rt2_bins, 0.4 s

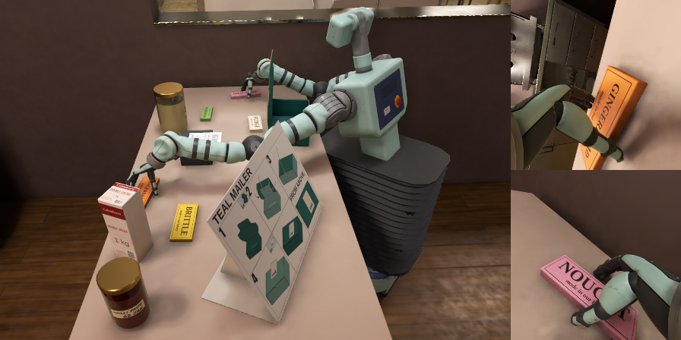R 746 -20 14, 19 32 -93, 87 -50 1, 68, tips 13 -1 105, 18 79 106, 4 80 105. L 503 808 14, -20 35 -91, -88 -48 1, 80, tips 13 7 104, 18 -86 105, 3 -86 106. Base. Camera -453 1333 851, 52 -62 -59, -77 -64 -1

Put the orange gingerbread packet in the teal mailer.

0 128 128 128 128 128 128 62 128 132 128 128 125 128 127 124 128 128 128 126 128 128 128 28 128 123 128 128 134 128 128 132 128 128 128 128
